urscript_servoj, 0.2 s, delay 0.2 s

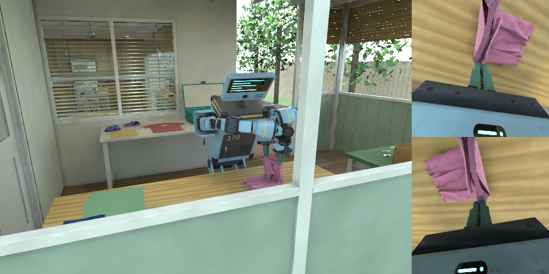R joints 125 -7 -100 66 -71 89 66, 482 85 956, -14 -5 -99, -8 100 -4, 4. L joints 136 27 -104 134 92 -75 110, 343 74 962, 14 -3 -99, 7 -100 4, 4. Torso joints 413. Base. Camera 1791 -847 1547, -91 32 -26, 34 94 -2
servoj([2.1779, -0.1146, -1.7458, 1.1588, -1.2381, 1.5544, 1.1589]) # right
rq_move(246) # right
servoj([2.3798, 0.4693, -1.8165, 2.3412, 1.5989, -1.3030, 1.9259]) # left
rq_move(245) # left
set_torso([0.413])
set_base([0.000, 0.000, 0.0000])

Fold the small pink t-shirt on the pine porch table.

servoj([2.1745, -0.1566, -1.7423, 1.1073, -1.2349, 1.5615, 1.1602]) # right
rq_move(255) # right
servoj([2.3818, 0.5137, -1.8228, 2.3683, 1.5932, -1.3071, 1.9089]) # left
rq_move(255) # left
set_base([0.000, -0.012, 0.0001])
